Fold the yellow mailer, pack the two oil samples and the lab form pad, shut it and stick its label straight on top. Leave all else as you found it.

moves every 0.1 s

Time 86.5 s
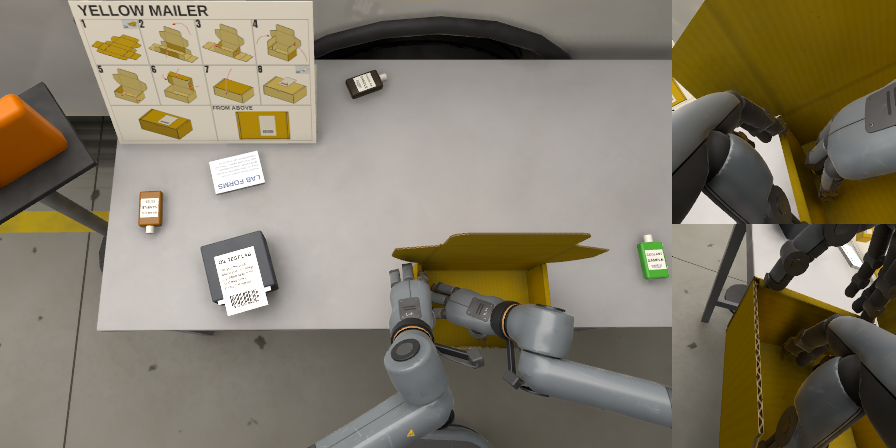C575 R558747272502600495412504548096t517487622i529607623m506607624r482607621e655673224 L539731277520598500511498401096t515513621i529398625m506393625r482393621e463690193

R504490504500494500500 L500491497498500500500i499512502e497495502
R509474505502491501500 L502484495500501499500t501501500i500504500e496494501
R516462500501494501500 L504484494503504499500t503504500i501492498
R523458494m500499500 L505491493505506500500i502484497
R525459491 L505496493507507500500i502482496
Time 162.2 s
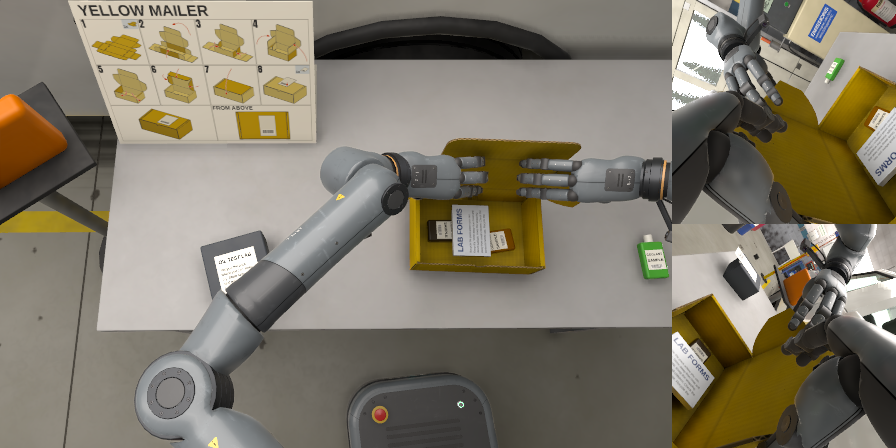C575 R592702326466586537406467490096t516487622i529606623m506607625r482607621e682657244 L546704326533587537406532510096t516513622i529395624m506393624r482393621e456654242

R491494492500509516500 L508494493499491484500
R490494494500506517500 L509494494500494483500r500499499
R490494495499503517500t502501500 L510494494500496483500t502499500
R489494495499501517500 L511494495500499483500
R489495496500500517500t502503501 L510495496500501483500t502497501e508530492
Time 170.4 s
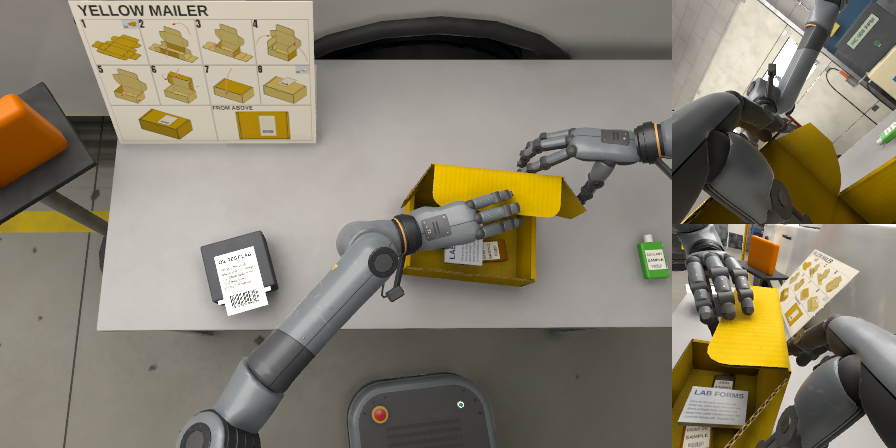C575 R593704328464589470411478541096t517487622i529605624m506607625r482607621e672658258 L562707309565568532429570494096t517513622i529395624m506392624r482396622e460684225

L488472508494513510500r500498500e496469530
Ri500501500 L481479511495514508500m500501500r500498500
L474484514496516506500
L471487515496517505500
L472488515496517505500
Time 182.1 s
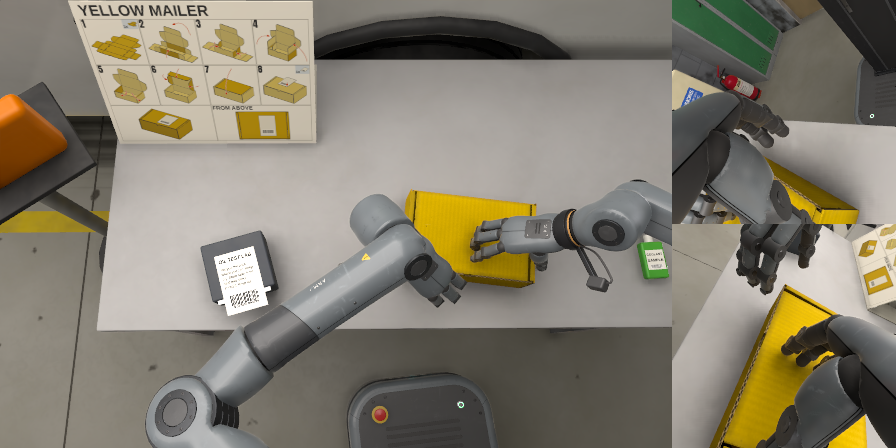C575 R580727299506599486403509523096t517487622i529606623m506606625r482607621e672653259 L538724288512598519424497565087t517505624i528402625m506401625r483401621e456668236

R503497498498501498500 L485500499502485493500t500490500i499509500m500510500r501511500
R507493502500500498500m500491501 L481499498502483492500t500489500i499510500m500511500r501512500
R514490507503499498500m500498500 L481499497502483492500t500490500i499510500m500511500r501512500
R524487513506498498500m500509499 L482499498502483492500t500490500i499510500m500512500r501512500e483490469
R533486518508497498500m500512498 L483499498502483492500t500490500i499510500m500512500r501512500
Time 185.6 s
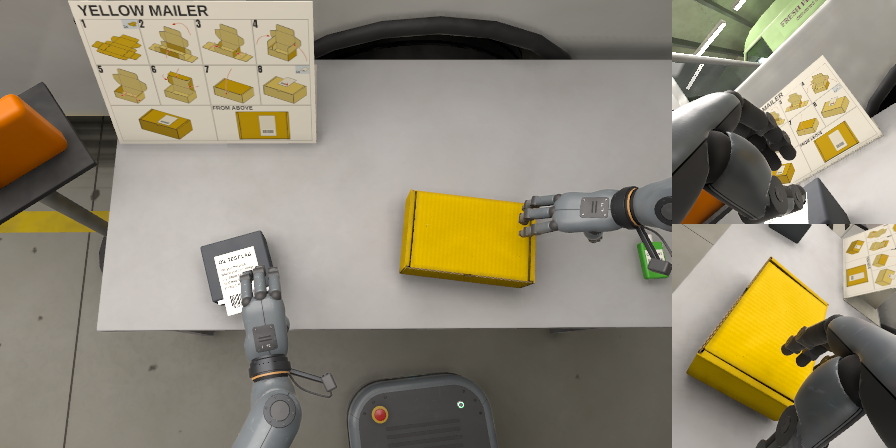C575 R600718310511599501402510519096t517487622i529606623m506607625r482607621e681645251 L473720284487573568514569429025t517474624i525433624m506432624r486432621e449663160

hold
hold
L500500500
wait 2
L500499499
hold
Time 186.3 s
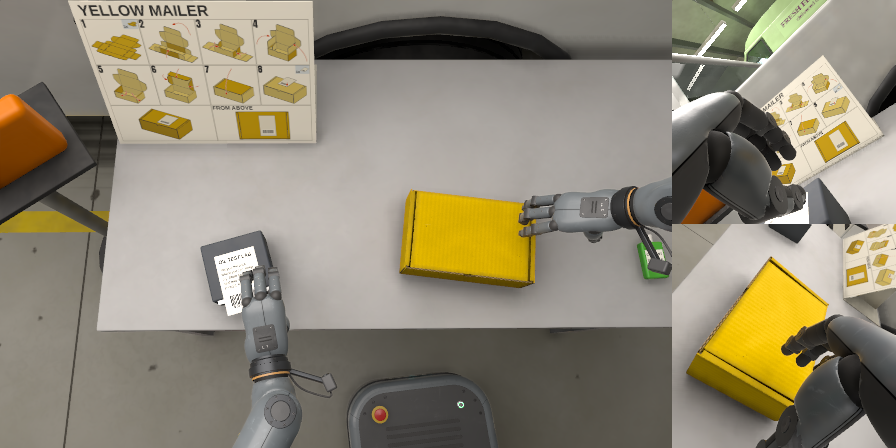C575 R600718310511599501402510519096t517487622i529606623m506607625r482607621e681645251 L473720284487572568514569429025t517474624i525433624m506432624r486432621e449663160

L500500500
hold
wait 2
B496500506
B487500520
L499499498 B478499535
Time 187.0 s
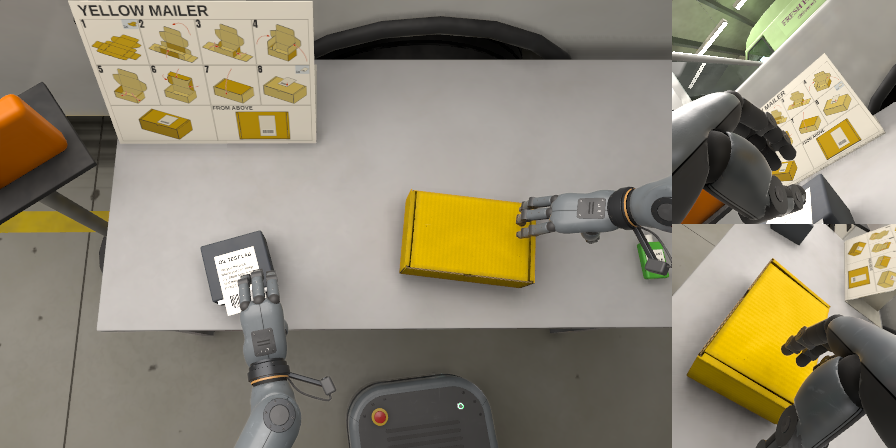C575 R598719309511599501402510517096t517487622i529606623m506607625r482607621e680645251 L471720281485573567515569429025t517474624i525433624m506432624r486432621e449663155

B475499541
B481499530
B492500511
hold
L502502507
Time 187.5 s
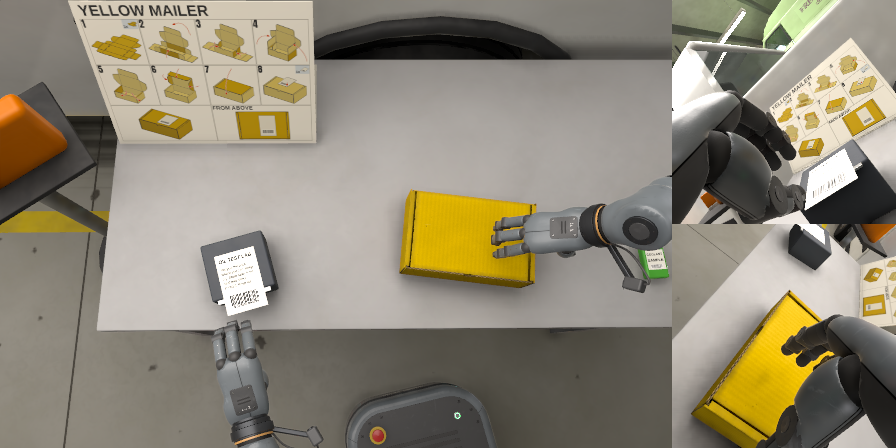C575 R587718302511599503401511508096t517487622i529606623m506607625r482607621e674645253 L464719262479572566522569431025t517474624i525433624m506432624r486432621e454663137

hold
hold
hold
hold
hold
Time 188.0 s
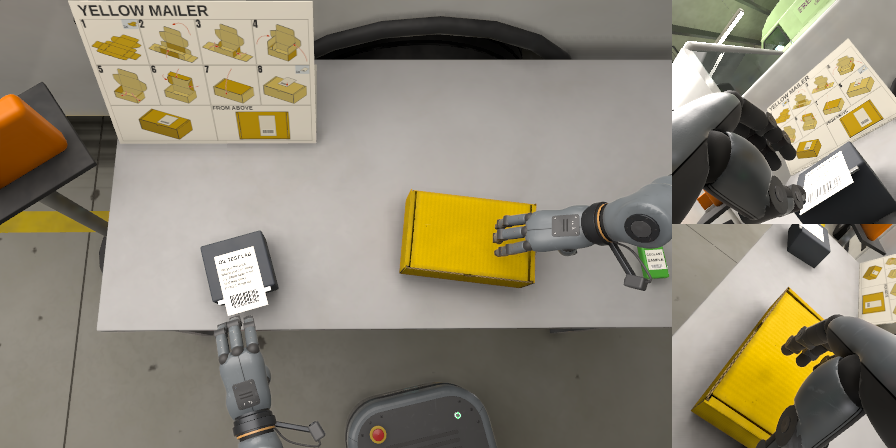C575 R588718302511599502401510509096t517487622i529606623m506607625r482607621e674645252 L464719263480572566521569431025t517474624i525433624m506432624r486432621e453663138

hold
hold
hold
hold
hold
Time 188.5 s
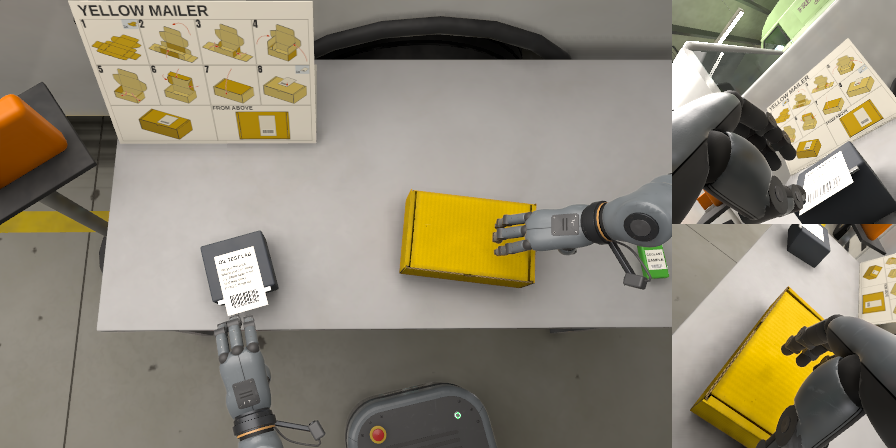C575 R588718302511599502401510509096t517487622i529606623m506607625r482607621e674645252 L464720264480572566521569431025t517474624i525433624m506432624r486432621e453663138

hold
hold
hold
hold
L498510502507500502500
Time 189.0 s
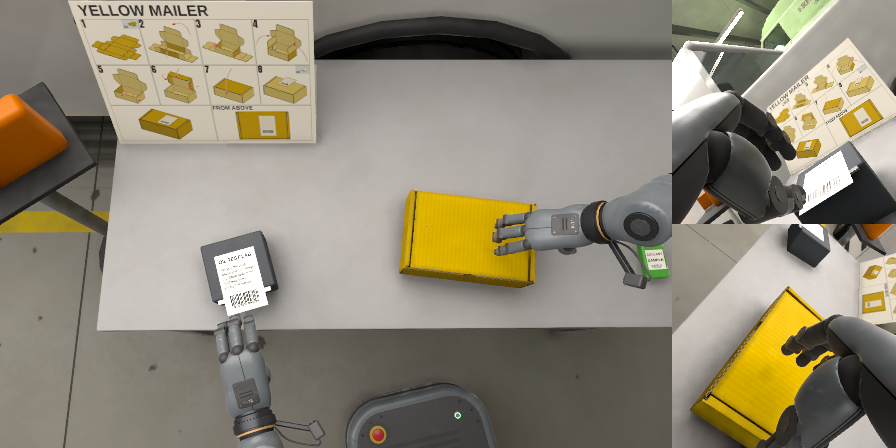C575 R588718302511599502401510509096t517487622i529606623m506607625r482607621e674645252 L464720264480572566521569431025t517474624i525433624m506432624r486432621e453663138

L497522503514500504500
L499527503516500505500
L501526503515500505500
L501521503512501504500
L501514504509501503500t500497500i500502500m500502500r500503500
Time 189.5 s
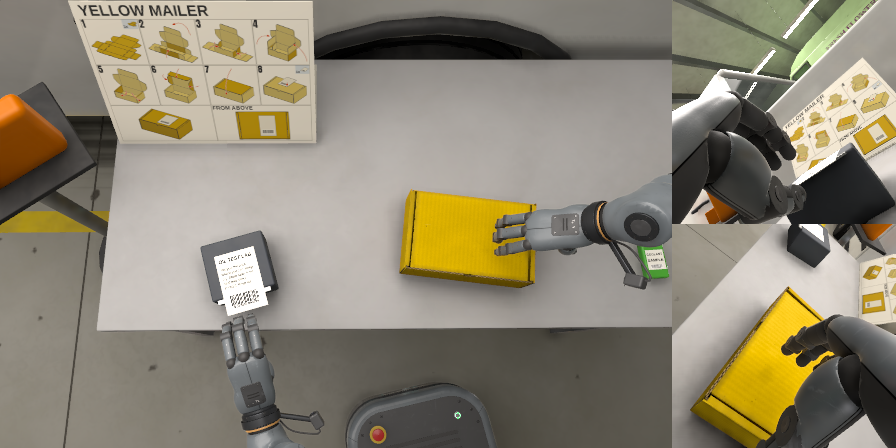C575 R588718302511599502401510509096t517487622i529606623m506607625r482607621e674645252 L464731266475552582515586451025t517474624i525433624m506432624r486433621e470687135

L499507509t500498500i500501500m500500501
L496503514502500501500t500494499i500502500m500501500r500504500
L495500515t500496500i500503500m500504500r500504500
L495500514500500500500t500496500i500504500m500506500r500504500
L496500513i500504500
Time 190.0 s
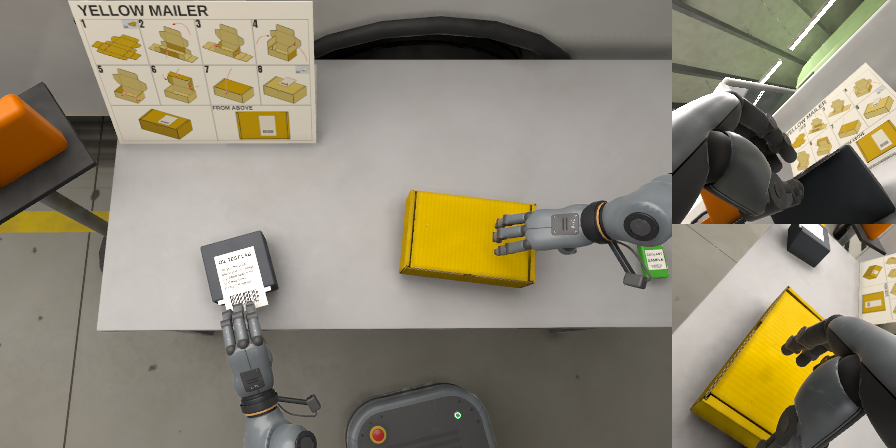C575 R588718302511599502401510509096t517487622i529606623m506607625r482607621e674645252 L462733273475547585514588455016t517468623i525436624m506436625r486438621e470692142

L497500511t500501500i500499500m500501500
L498499507t500495499i500502499m500501499
Lt500499500i500501500m500501500
Lt500498500m500502500
Lt500495499i500503500m500502500r500504500
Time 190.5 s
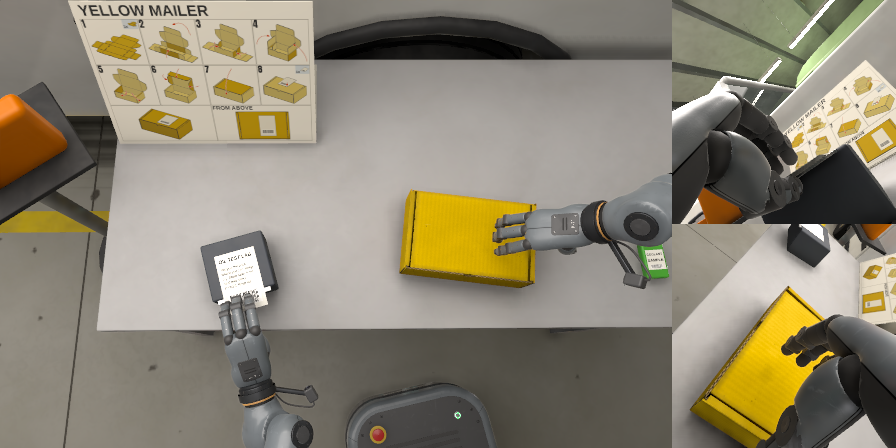C575 R588718302511599502401510509096t517487622i529606623m506607625r482607621e674645252 L461733276475547584514588455011t517466623i525438624m506439625r486439621e470693144

Lt500497500i500503500m500504500r500505500
Li500504500m500505500r500505500
Lt500499501i500503500m500505500r500505500
Lt500498501i500504501m500505500r500505500
Lt500497500i500504500m500505500
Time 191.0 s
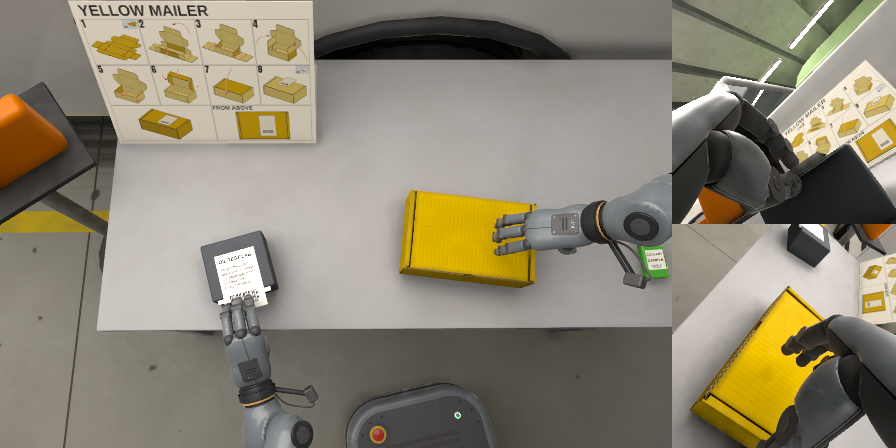C575 R588718302511599502401510509096t517487622i529606623m506607625r482607621e674645252 L461733276475547584514588455002t517463624i524443625m506445625r487447621e470693144

Lt500495500i500505500
Lt500496499i500502499m500501499
Lt501491497i500503498m500502498r500502499
Lt501487494i500505497m500504497
Lt501487495i500506498r500503499
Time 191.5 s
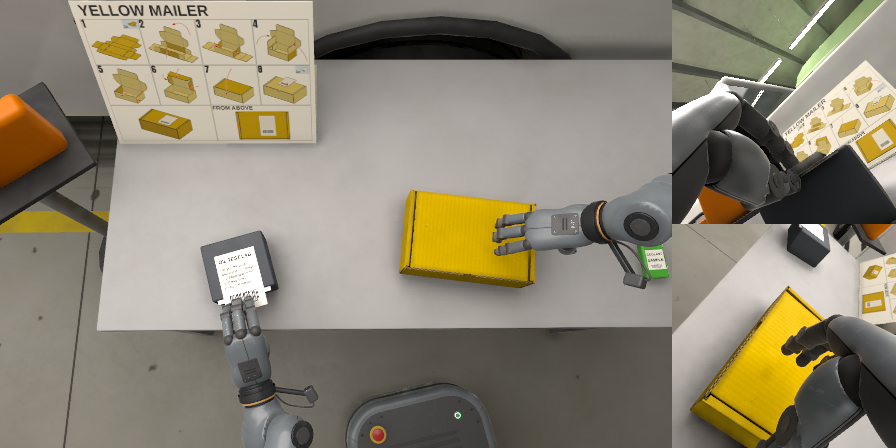C575 R588718302511599502401510509096t517487622i529606623m506607625r482607621e674645252 L461733276475547585513588455000t517461623i524446624m506446625r487448621e470693144

Lm500505498
hold
Lt502488496
R505500503500501500500 L500497499
R516500509500504500500 L500491499
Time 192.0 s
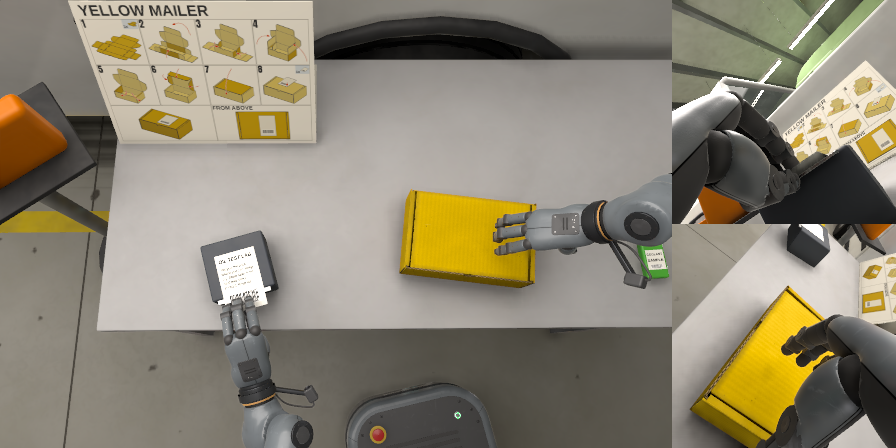C575 R589718303511599502401510509096t517487622i529606623m506607625r482607621e675645252 L461732276475547585513588455000t517460623i524447624m506447625r487448621e470693144

R526500514500506500500 L500484499
R529500516500507500500 L500477499
R523500513501506500500 L500470499
R512500506 L500465500
L508466503500501500500
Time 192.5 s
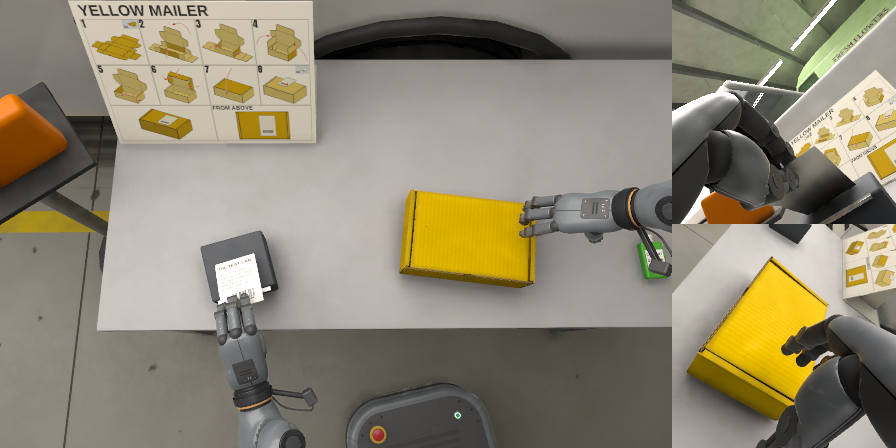C575 R600718309511599502402510519096t517487622i529606623m506607625r482607621e678643248 L461719276475547584514588455000t517459623i524447624m506447625r487450620e470690139

L527473508500503500500
L542480513500504500500
L548485515500505500500
L548490514500506500500
L547494514499507500500
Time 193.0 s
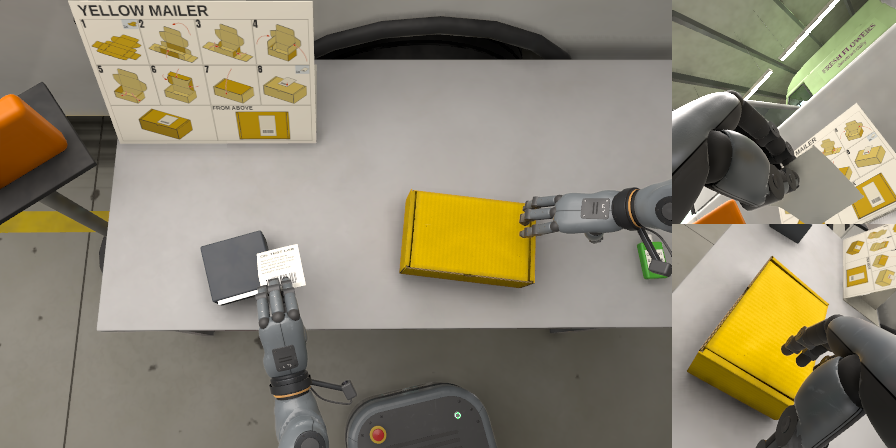C575 R600718309511599502402510519096t517487622i529606623m506607625r482607621e678643248 L480709282480548586511588454000t517459623i524447624m506447625r487450620e469692144

L546497514499507499500
L547499514499506499500
L549499514500506500500
L549499514500507500500
L548499514499507500500
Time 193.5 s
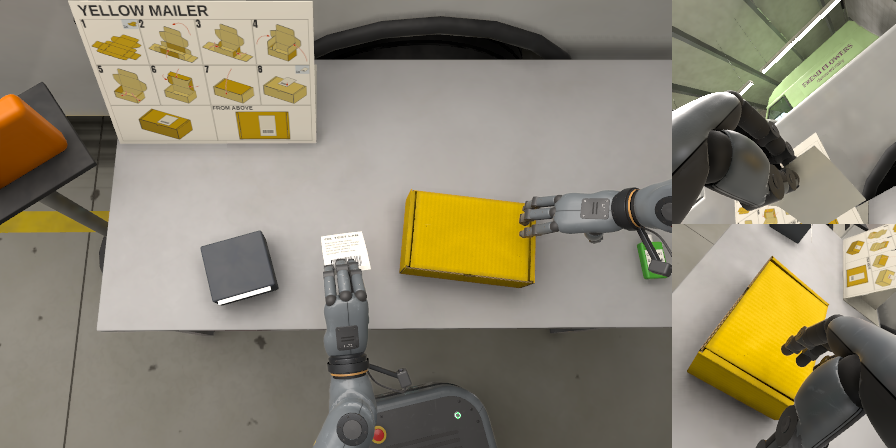C575 R600718309511599502402510519096t517487622i529606623m506607625r482607621e678643248 L509707290492548587505587452000t517459623i524447624m506447625r487450620e471700156

L548500514499507500500e511515526
L548500514499507500500
L549499514499506500500
L549499514500506500500
L548499514500507499500
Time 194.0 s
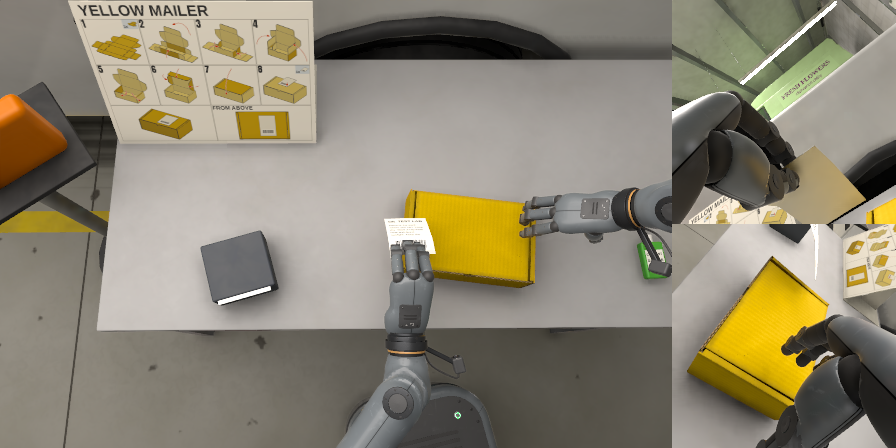C575 R600718309511599502402510519096t517487622i529606623m506607625r482607621e678643248 L536707297501549587499587451000t517459623i524447624m506447625r487450620e479707172

L547499514499507499500e519509529
L547500514499506500500e521508528
L544502512500505500500e522507525
R500500500 L537504510500503500500e523506519
L532506509e524506515
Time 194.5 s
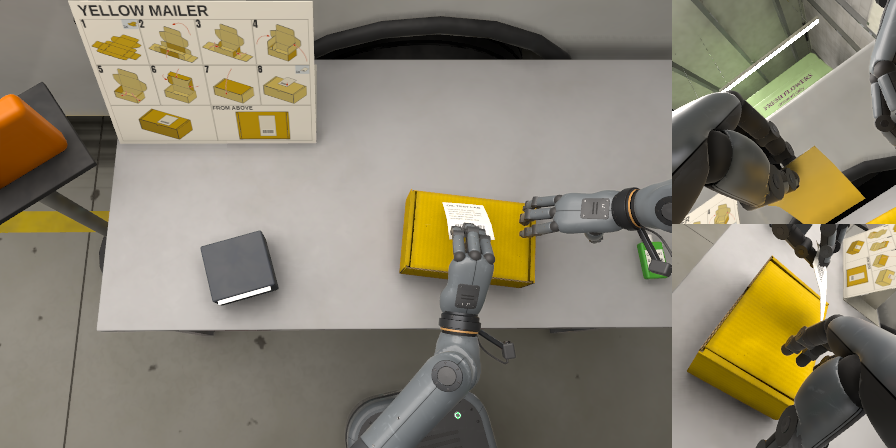C575 R600718309511599502402510519096t517487622i529606623m506607625r482607621e678643248 L561708304510550586494587450000t517459623i524447624m506447625r487450620e491712186

L530507509e524505513
L524506506t501491497i500506497m500505497e519503510
L512502503e509501505
Le502500501
hold
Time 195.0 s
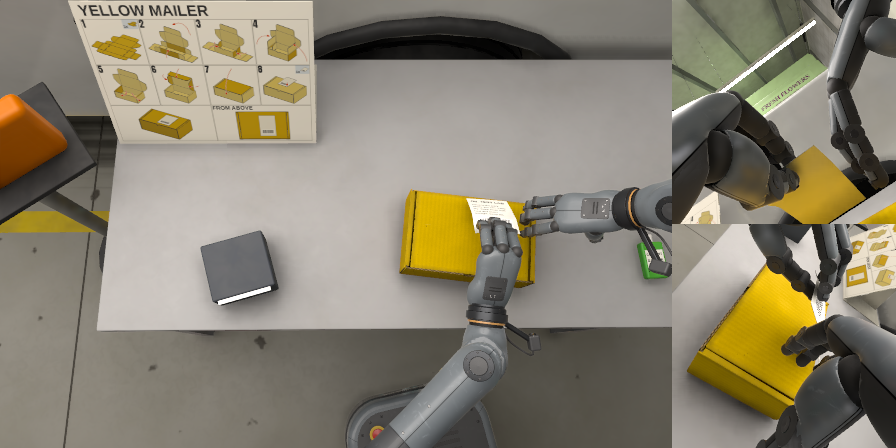C575 R600718309511599502402510519096t517487622i529606623m506607625r482607621e678643248 L571710307510550586494587450000t517459623i524446624m506447624r487450620e499713190

hold
hold
hold
hold
hold
hold
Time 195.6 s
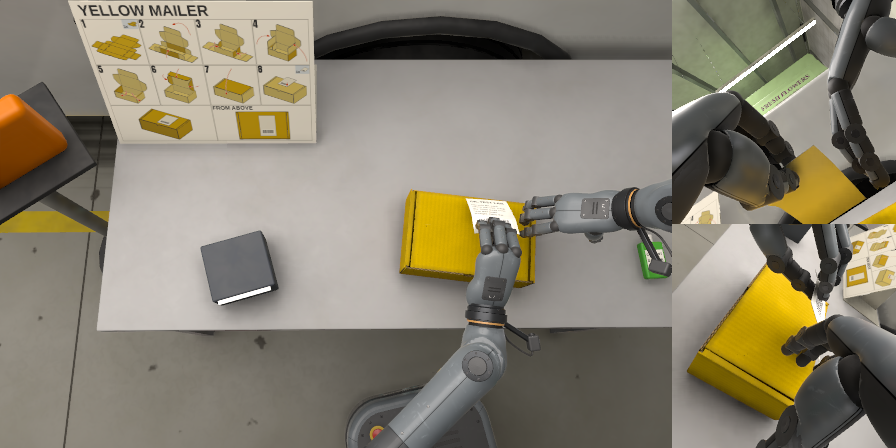C575 R600718309511599502402510519096t517487622i529606623m506607625r482607621e678643248 L571710307510550586494587450000t517459623i524446624m506447624r487450620e499713190

hold
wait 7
L498507499500501500500
L497513497500502500500
L497516494500502500500
R497500502 L497516491
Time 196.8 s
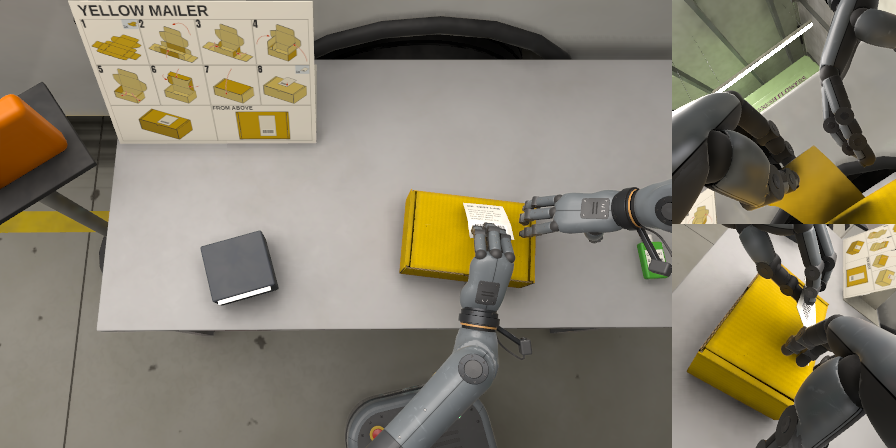C575 R600718309511599502402510519096t517487622i529606623m506607625r482607621e678643248 L570715305512550586493587450000t517459623i524446624m506447624r487450620e497713188

R484500509 L497518489501501500500
R470501516 L498519489502500500500
R465504519499499500500 L499520490502500500500
R468506518 L499518492
R481512510 L499512495501500500500
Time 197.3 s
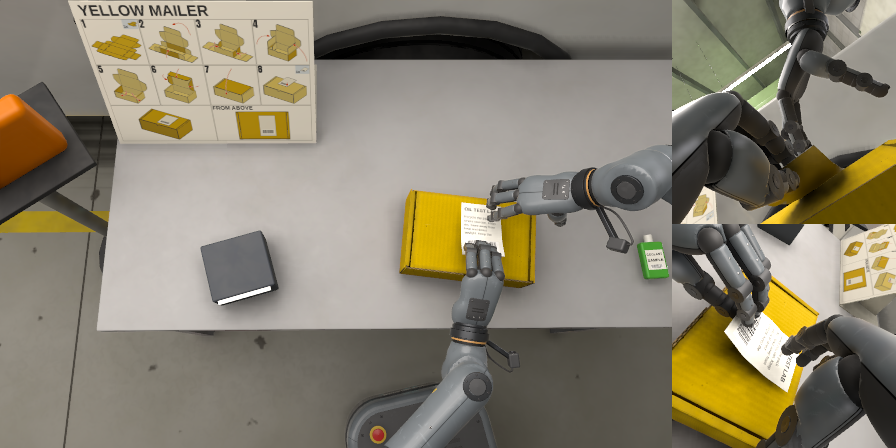C575 R585720318511599501402510518096t517487622i529606623m506607625r482607621e668649259 L569725300513548587493588453000t517459623i524446624m506447624r487450620e497714182

R494517502
R503518499
R505516499501500499500 L502499500
R504515499500500498500
R503514500500500497500 Lt501493498i500505499m500504498
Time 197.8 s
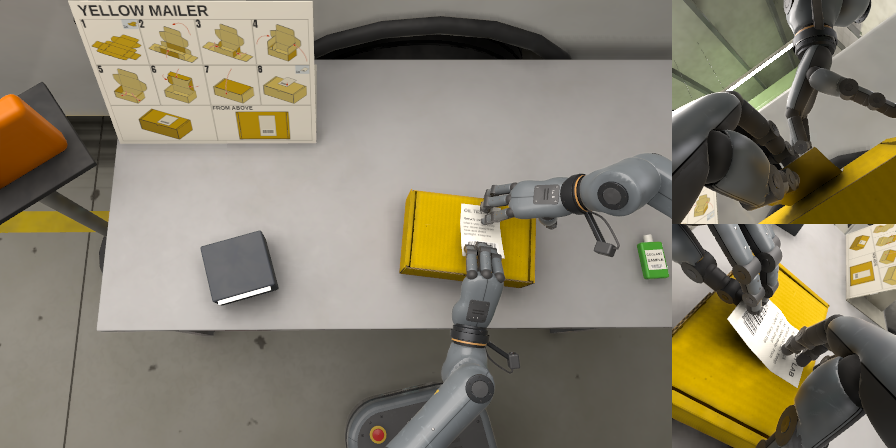C575 R586727318511599502402511518096t517487622i529606623m506607624r482607621e666653260 L569725300512547587493588453000t517459623i524447624m506447624r487450620e498714182

R503515500 L499499501t501498499i500501499m500501499
L499497503t500500499i500499500m500499500r500499500
Lt500501500i500498500r500498500
Rm500501502 Lt500501500i500497500m500498500r500497500
Lt500502500i500497500m500497500r500497500
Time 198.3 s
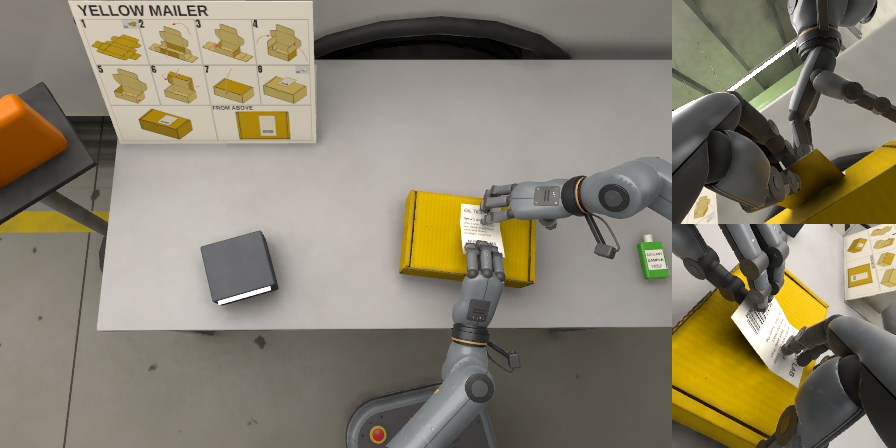C575 R586728318510599503402509518096t517487622i529606623m506606623r482607621e666654259 L569724300512547587493588454000t517462623i524444624m506445624r487448620e498714183

Lt500505500i501494500m500493500r499493500
Rm500502502 Lt500507500r499492500
Lt500507500i500496501m500495501r499492501
Rm500502502 Lt499505500i500498501
R503513500m500502502 L499501502499500499500t499503500
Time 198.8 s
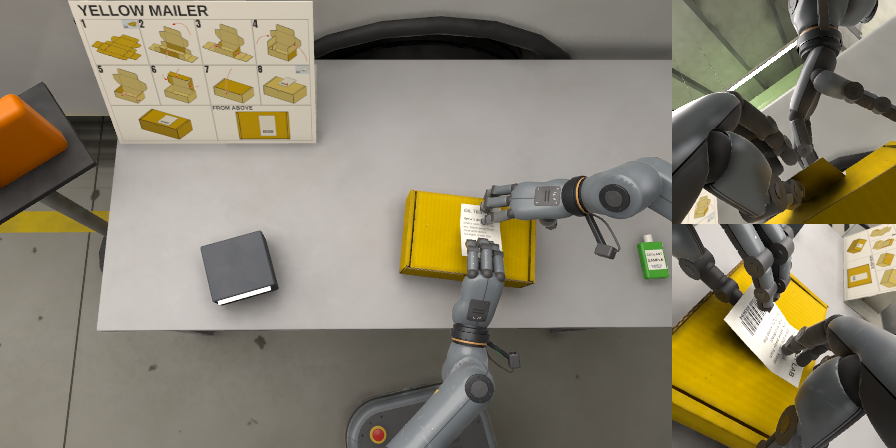C575 R586728318509600503402509518096t517487622i529606623m506606624r482607621e667654259 L569724300513547587493588454016t517471624i525438625m506438625r486439621e498714183

L499501501499500497500r500499500
Rm500502502 L498500500499500495500t499500500r500499500
L498500500499500493500
Rm500503502 L498500500499500493500t500498500
L498500499499500493500t500497500
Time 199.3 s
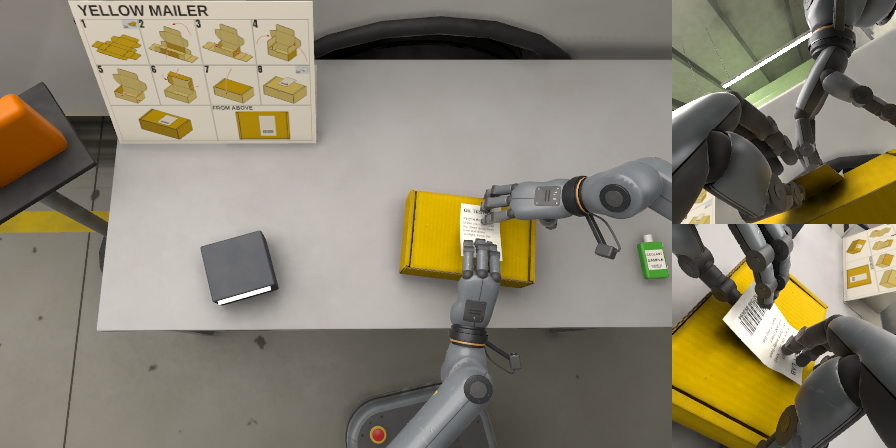C575 R586727318509600503402508518096t517487622i529606623m506606625r482607621e667654259 L568724300517547587502588452017t516472624i525438625m506438625r486438621e498714182

L498500499499500493500t500496499
L498500499499500493500t500496499
L498500499499500493500t500496499
L498500498499500493500t500496499
L498500498499500494500t500499499i500497500m500497500r500498500
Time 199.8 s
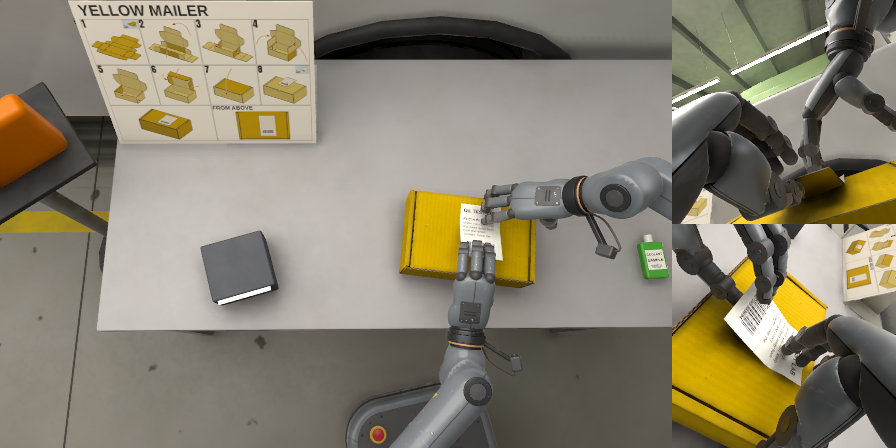C575 R586727318509600503402508518096t517487622i529606623m506606625r482607621e667654259 L568724299523545586513586451015t517470624i525438625m506438625r486438621e498714180

Rm500504500 L498500497499500496500
L498499496499500497500i500498500
L498499493t500501499i500496500m500496500r500496500
L498498489t500501499
L497498483t500502499
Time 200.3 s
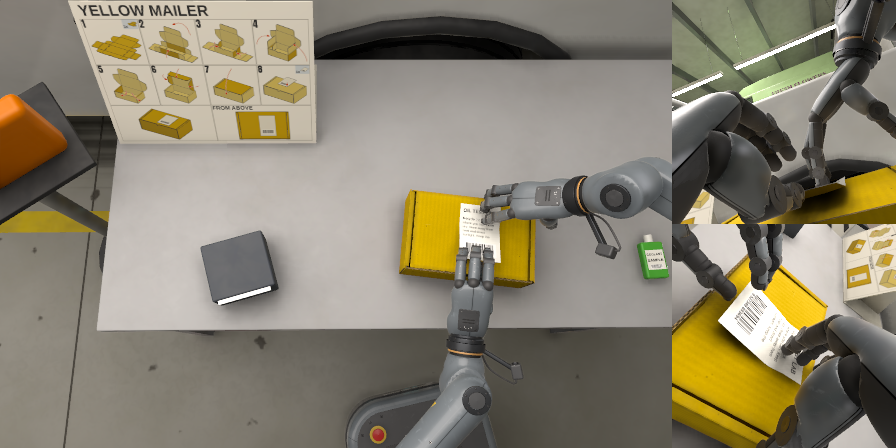C575 R586728318509600503402508518096t517487622i529606623m506608624r482607621e667654259 L567723296525545586516585451022t517472623i525434625m506433625r486433621e498714177

L496499484t500502500
L498501492
hold
Rm500502501 L500502502
hold
hold
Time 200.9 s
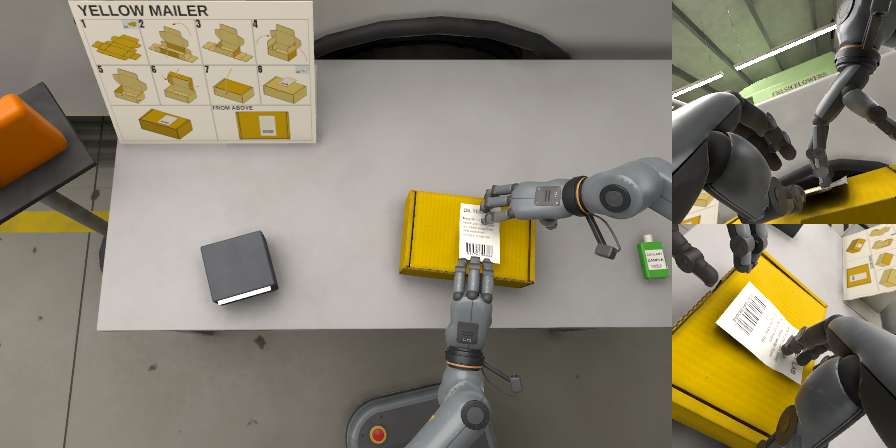C575 R586728318509600503402508518096t517487622i529606623m506608624r482607621e667654259 L566723291525545586516585451025t516474623i525432625m506432625r486432621e496714173

hold
Rm500501501 L499502504
L499503505
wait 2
L500501503
hold
Rm500501502
